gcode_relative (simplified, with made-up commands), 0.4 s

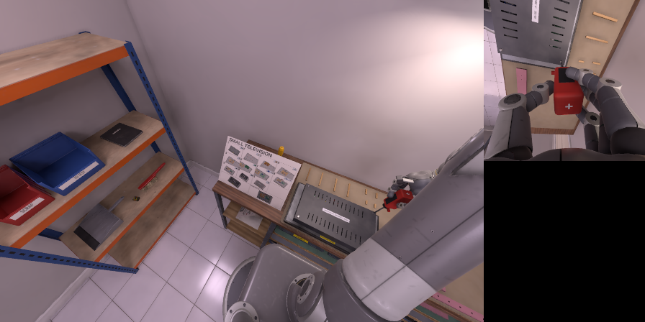R 581 -264 1106, 9 -3 -100, 98 16 8, 35, tips 0 -28 174, 30 11 177, 0 31 178, -30 4 177. Base. Head 28 52. Camera 6 192 1743, 54 29 -79, 47 -88 0

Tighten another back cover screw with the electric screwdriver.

G91 G1 X-0.6 Y-0.5 Z9.0 A-0.2 B-0.1 C3.8 S20.3
